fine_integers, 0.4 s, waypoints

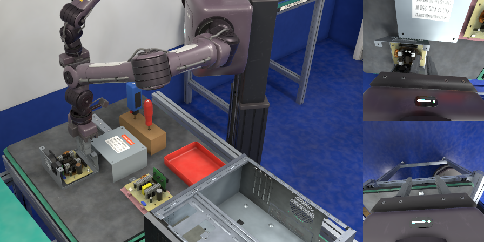R 549 -205 102, 0 0 -100, -87 -50 0, 61. L 510 249 116, 0 0 -100, -50 87 0, 17. Base. Camera 392 1515 1183, -12 -78 -61, -99 14 2
54854,-20491,10233,-27182,15729,27,6061,50969,24919,11636,-8112,30335,-42,1677,0,0,0

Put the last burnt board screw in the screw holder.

54841,-20506,10240,-27176,15726,33,6061,51010,24914,2759,-8114,30334,-43,1677,-1,-2,-4
